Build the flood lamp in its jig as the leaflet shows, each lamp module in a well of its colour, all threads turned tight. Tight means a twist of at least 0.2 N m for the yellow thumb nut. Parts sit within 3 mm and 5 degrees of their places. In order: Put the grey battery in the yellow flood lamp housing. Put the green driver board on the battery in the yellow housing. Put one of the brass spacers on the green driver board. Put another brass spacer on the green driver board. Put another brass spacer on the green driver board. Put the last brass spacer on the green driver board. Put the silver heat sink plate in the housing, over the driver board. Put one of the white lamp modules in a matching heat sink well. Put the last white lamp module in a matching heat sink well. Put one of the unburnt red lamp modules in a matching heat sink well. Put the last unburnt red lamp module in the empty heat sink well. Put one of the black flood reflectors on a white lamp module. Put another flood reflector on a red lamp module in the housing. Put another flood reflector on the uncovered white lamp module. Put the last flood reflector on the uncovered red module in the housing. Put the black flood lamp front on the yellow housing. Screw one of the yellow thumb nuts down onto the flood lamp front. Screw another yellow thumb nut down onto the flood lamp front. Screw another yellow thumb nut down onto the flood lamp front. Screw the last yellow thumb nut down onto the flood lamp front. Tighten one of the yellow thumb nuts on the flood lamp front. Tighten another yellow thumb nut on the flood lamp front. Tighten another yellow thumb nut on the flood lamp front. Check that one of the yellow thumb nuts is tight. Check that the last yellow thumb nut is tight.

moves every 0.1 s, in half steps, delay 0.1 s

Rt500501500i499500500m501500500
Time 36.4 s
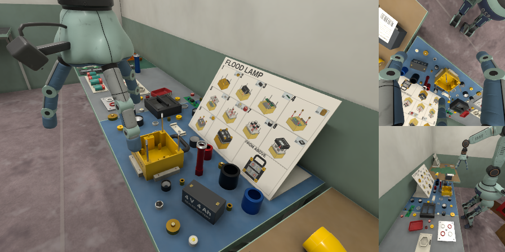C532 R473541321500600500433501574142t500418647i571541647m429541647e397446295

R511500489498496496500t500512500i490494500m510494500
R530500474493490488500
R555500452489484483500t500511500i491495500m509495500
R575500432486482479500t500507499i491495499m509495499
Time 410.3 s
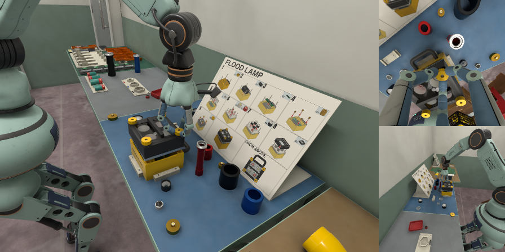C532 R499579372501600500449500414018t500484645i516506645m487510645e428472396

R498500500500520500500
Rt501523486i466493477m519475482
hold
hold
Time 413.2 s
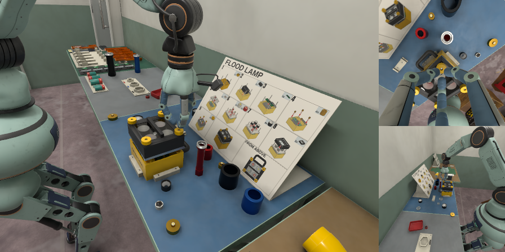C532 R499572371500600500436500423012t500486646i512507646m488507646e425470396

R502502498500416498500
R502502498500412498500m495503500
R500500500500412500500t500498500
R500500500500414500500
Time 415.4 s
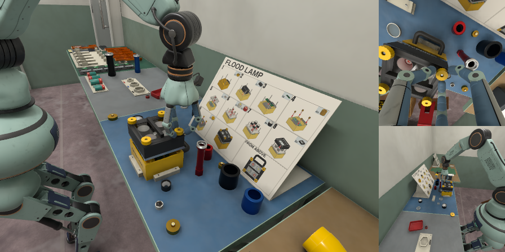C532 R499578372500600500545500410026t500480647i518510647m482511647e427472396

Rt500515490i480488486m519489487
Rt500519488i475485482m523487483
Rt500516491i479488486m519489488
Rt500517491i479487485m520490487
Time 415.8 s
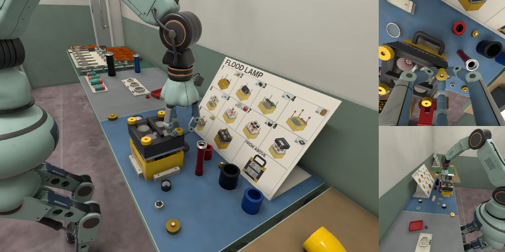C532 R499579372500600500544500410019t500482646i515509646m485508646e428472396

Ri479486485m521490487
hold
hold
Rt500519490i478484484m523489486
Rt500521488i475483481m526488483
R500496500t500524486i472481478m528486480
Rt500525485i471481476m530485478
hold
Rm530486478
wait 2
R500496500500502500500
R500498500500508500500
R500498500500530500500i472479476
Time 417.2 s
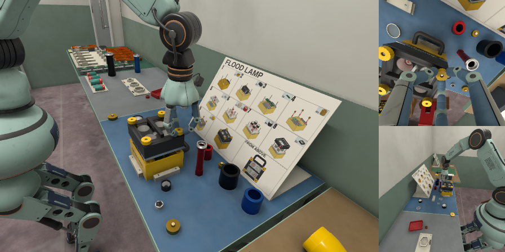C532 R499579372500600500543500410018t500483646i514509646m485508645e428472396

R500498500500546500500
R500498500500534500500
R500498502i469484477m527483479
hold
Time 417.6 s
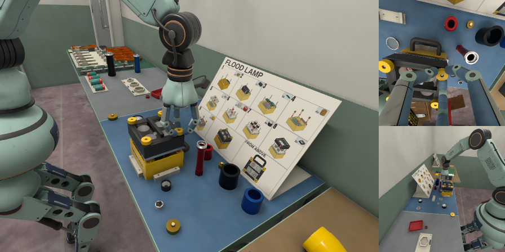C532 R499579372500600500520500402018t500483645i517505646m488510645e428472396

Ri468485476m525481479
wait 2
R502498502500512500500i467486476m525480479
R502498502500522500500
R500498500500526500500
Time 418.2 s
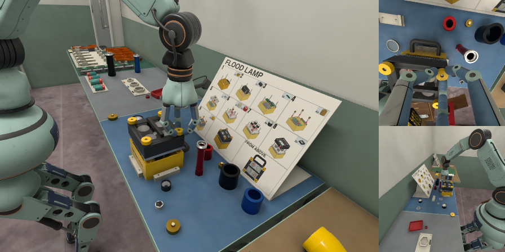C532 R499579372500600500514500401018t500483645i517506646m488511645e428472396

R500498500500526500500
R502498500500516500500i466488477m523478480
Ri465490476m522477480
Rt501524486m521476480
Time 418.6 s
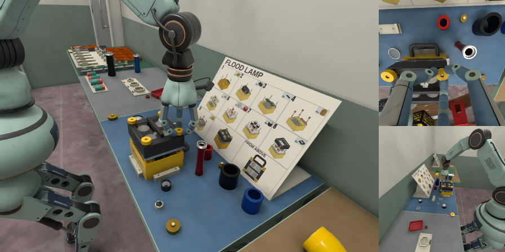C532 R499579372500600500500500400018t500483645i518504646m489512645e428472396

hold
Rt501524486i464491476m521475480
hold
R502498500500502500500t501524486i464492476m520474480
R502498500500512500500
R502498500500522500500t501524486i464493476m520473479
R502498500500524500500
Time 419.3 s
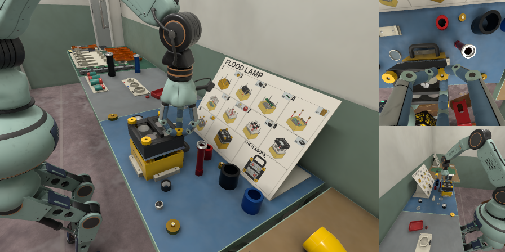C532 R499579372500600500494500400018t500483645i517504646m489511645e428472396

R502498500500524500500
R502498500500516500500t501524486i463494476m519472479
Rt501524486m519471479
Rt501524486i462495476
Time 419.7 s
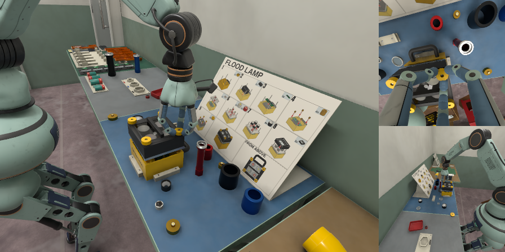C532 R499579372500600500482500402018t500483645i517505646m488511645e428472396

Rt501524486m519470479
Rt501524485
Rt502524485i463495475m519470478
Rt501519490i470493481m518477483
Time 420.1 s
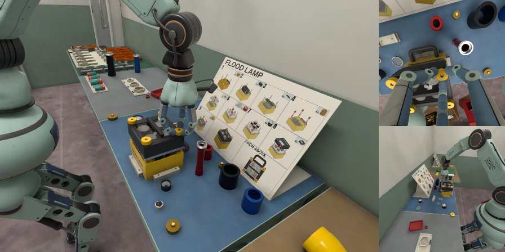C532 R499579372500600500482500402018t500483645i516506646m487510645e428472396

R500498500t500507497i490498496m506493496
R500496500t500499500i501500500m500501500
Rt500497500i503502500m498501500
R500492500t500495500i504503500m496501500
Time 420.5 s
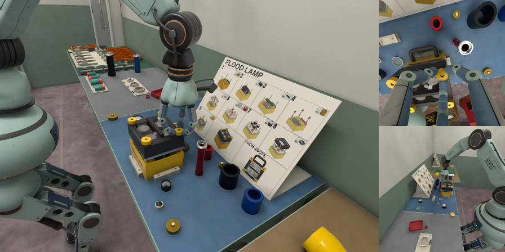C532 R499578372500600500482500402021t500482646i518505646m486512646e428472396

R498476500
R492462503t500498500
R475468508500488500500t500499500i501503500m497501500
R451480516498474500500t500498500i501503500m497500500
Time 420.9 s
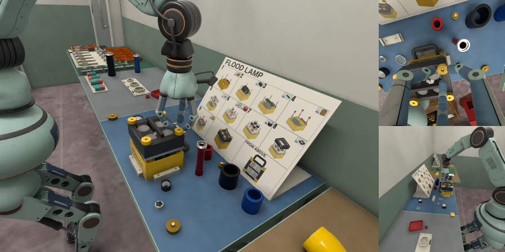C532 R498573372501600500482500402029t500478646i521508646m483513646e425470396

R423492522498464500500t500498501i500503501m496500501
R404500527500458502500i500502501
R396502530500456502500
R400502529500456502500i500501500
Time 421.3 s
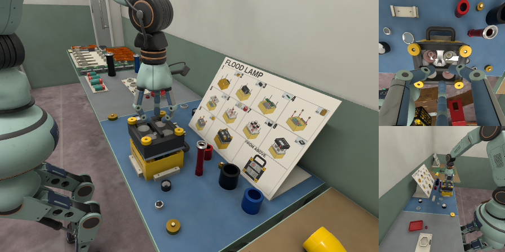C532 R480571377500600500511500401033t500476647i522512647m479513646e414461401

R418502524500458502500
R441502518500462502500
R471500510502478502500
R492500503
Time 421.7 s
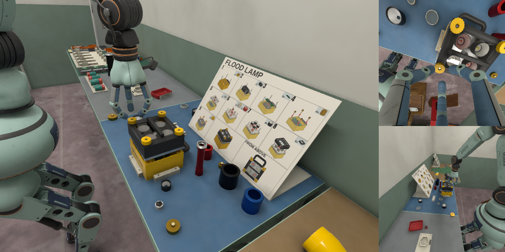C532 R464572383500600499540499408033t500476647i521512647m479513647e402454405

Rt500499500
R502500498500500500500
hold
R500500500
hold
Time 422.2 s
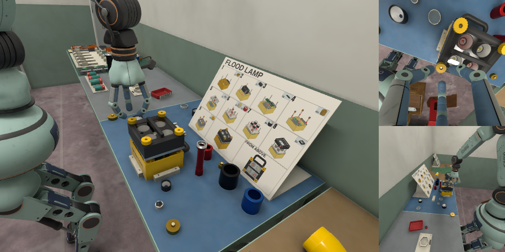C532 R464572382500600500540500409034t500475647i522512647m479513647e401453405

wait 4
R500502500
hold
hold
hold
R500514502
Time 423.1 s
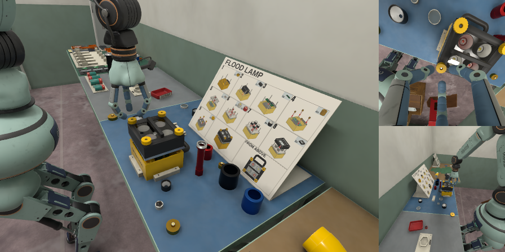C532 R464572382500600500540500408034t500475647i522512647m479513647e401453405

R500526504
R500530504
R500526502
R500516500
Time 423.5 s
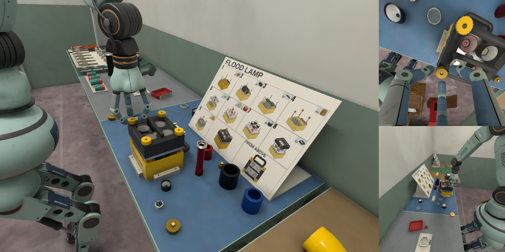C532 R464577383500600500540500408034t500475647i522512647m479513647e404455405

hold
R500500500
hold
Rt500506500i495497500m505497500
Rt500506499i497498499m503498499
Rt500512495i486492493m514492493
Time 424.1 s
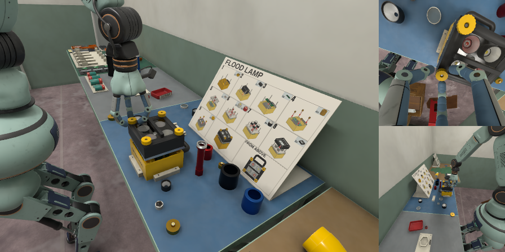C532 R464579383500600500540500409033t500475647i521512647m479512647e405455404

Rt500505500i495498500m504497500
Rt500498501i502501501m499500501
Rt500508497i490494496m509494496
Rt500519490i477487485m522487485
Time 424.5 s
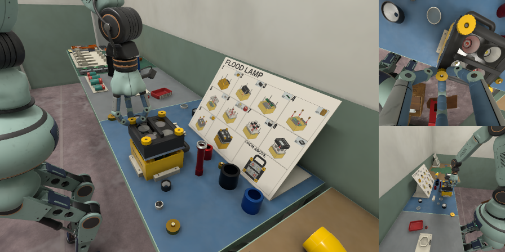C532 R464579383500600500540500409023t500481647i517510646m484510646e405455404

Rt500526484i469482476m530483476
Rt500524485i471483477m529484478
Ri473482478
Ri473482479m528485480
Rt500523487
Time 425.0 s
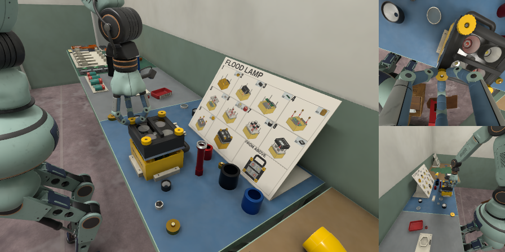C532 R464579383500600500540500408018t500483645i514509645m485508644e405455404

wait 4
Ri473481478m529486479
hold
hold
R500498500500502500500
R500498500500510500500
R500500500500530500500
R498500500500546500500
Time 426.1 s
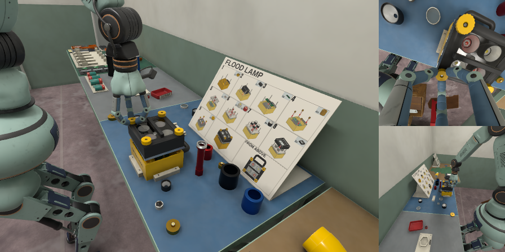C532 R464579383500600500537500407018t500483645i515509645m485508644e405455404

R500500500500534500500
Rm526483480
Ri470486479m524482481
hold
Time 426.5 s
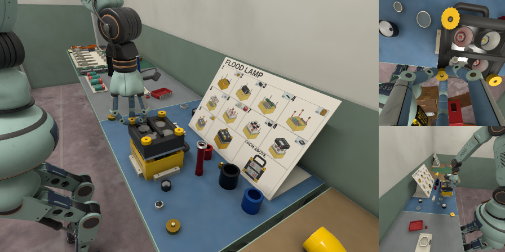C532 R464579383500600500515500401018t500483645i517505645m488511644e405455404

hold
R500500500498512500500i469487478m524481480
R500500500498524500500
R502500500500526500500
R502500500500524500500i468488478m522480481
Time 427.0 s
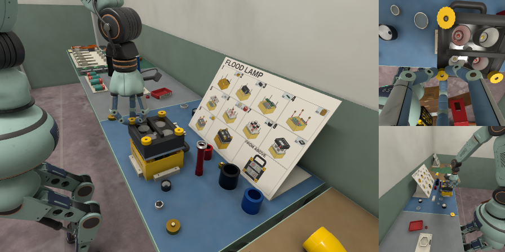C532 R464579383500600500506500400018t500483645i517505645m489511644e405455404

R502500500500516500500
Ri467490478m521478481
hold
hold
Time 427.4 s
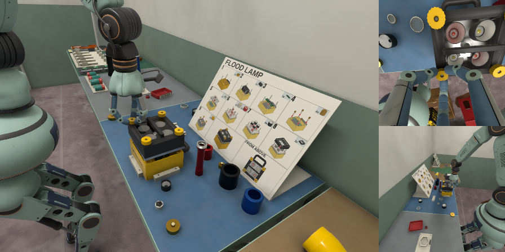C532 R464579383500600500495500400018t500483645i517505645m489511644e405455404

R500500500500514500500i467491478m521477481
R500500500500526500500
R502500500500530502500
R502500500500528502500t501523486i466492478m520476481
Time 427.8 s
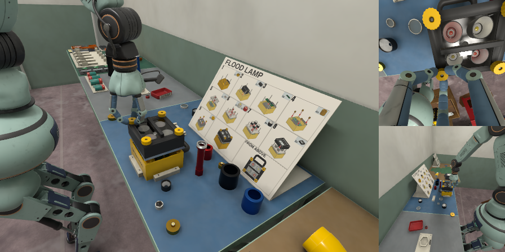C532 R464579383500600500485500401018t500483645i517505645m489511644e405455404

R500500500500518500500
hold
hold
Rt501523487i466493478m520475481
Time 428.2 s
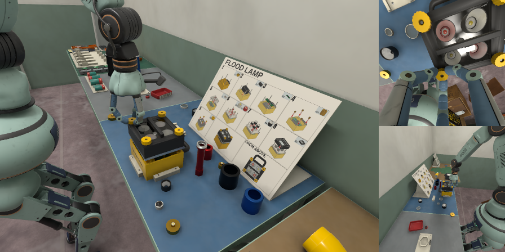C532 R464579383500600500473500404018t500483645i517505645m488511644e405455404

hold
R500500500500508500500t501523486i465494477m519474480
R500500500500522500500
R500500500500530500500
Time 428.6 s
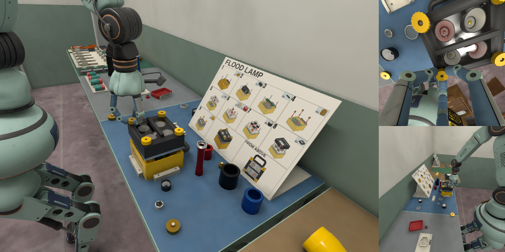C532 R464579383500600500469500405018t500483645i516506645m487510644e405455404

R500500500500532500500
R500500500500524500500
R500500500500512500500
Rt501523487m520473480
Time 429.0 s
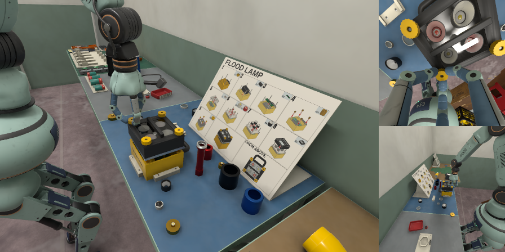C532 R464579383500600500452500412018t500483645i516506645m487510644e405455404

hold
Rt501523487i465494478m519473480
Rt501523486i465494477
Rt501523486
Rt501523486i465494477
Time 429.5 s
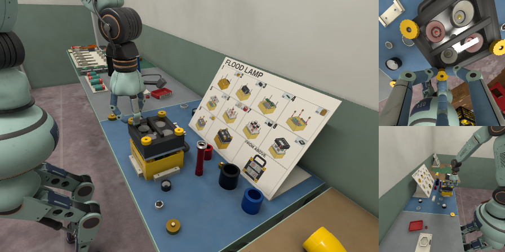C532 R464579383500600500452500412018t500483645i516507645m487509644e405455404

Rt501523486
Rt501523486i465495477
R500502500t501523486
Rt501523486
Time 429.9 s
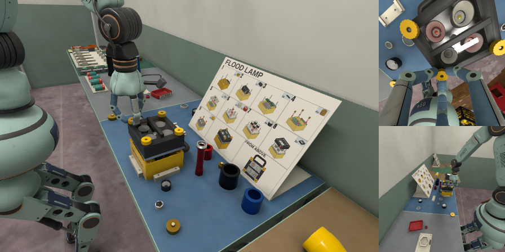C532 R464579383500600500452500412018t500483645i515507645m486509644e405455404

Rt501522486
Rt501522487
Rt501517491i473491484m519481485
R498500500t500506497i490498496m506493496
Rt500499500i501500500m499501500
